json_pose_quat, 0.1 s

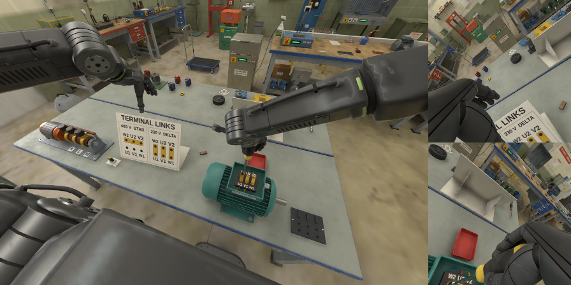R 455 16 402, -2 -7 -100, 94 -35 0, 22, tips 13 22 104, 17 53 105, 3 59 104, -11 52 102, -23 53 92. L 442 372 527, 0 0 -100, -98 -21 0, 81, tips 13 10 103, 18 -89 104, 3 -90 105, -11 -90 102, -24 -88 86. Base. Camera 125 29 802, 61 21 -77, 33 -94 0
{"right": {"position": [0.455, 0.016, 0.402], "rotation": [0.021, 0.821, 0.570, -0.028], "gripper": 0.022, "thumb": [0.013, 0.022, 0.104], "index": [0.017, 0.053, 0.105], "middle": [0.003, 0.059, 0.104], "ring": [-0.011, 0.052, 0.102], "little": [-0.023, 0.053, 0.092]}, "left": {"position": [0.442, 0.372, 0.527], "rotation": [0.001, 0.778, -0.629, 0.000], "gripper": 0.081, "thumb": [0.013, 0.010, 0.103], "index": [0.018, -0.089, 0.104], "middle": [0.003, -0.090, 0.105], "ring": [-0.011, -0.090, 0.102], "little": [-0.024, -0.088, 0.086]}, "base": [0.000, 0.000, 0.000]}

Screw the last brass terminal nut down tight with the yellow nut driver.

{"right": {"position": [0.456, 0.016, 0.413], "rotation": [0.025, 0.838, 0.545, -0.027], "gripper": 0.007, "thumb": [0.016, 0.047, 0.095], "index": [0.017, 0.037, 0.099], "middle": [0.004, 0.050, 0.101]}, "left": {"position": [0.443, 0.371, 0.527]}}
